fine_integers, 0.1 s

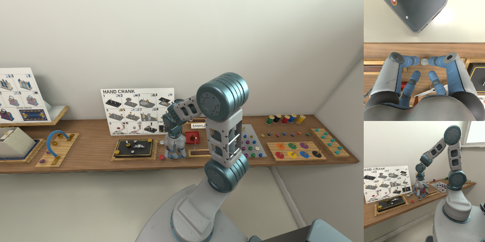R 341 -168 58, 0 0 -100, 100 6 0, 37, tips 0 -28 157, 26 0 156, 0 28 156, -27 0 156. Base. Head -43 45. Camera -2 107 742, 52 -48 -71, -68 -73 0
34109,-16753,5766,-21485,-22873,42,3679,0,-2809,15695,2641,0,15645,0,2771,15647,-2699,0,15637,0,0,0,-7527,7846

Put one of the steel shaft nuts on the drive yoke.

34329,-16820,3158,-21486,-22894,6,2404,0,-2109,15395,1541,0,15245,0,1771,15247,-1599,0,15237,-1,-1,-2,-7531,7846
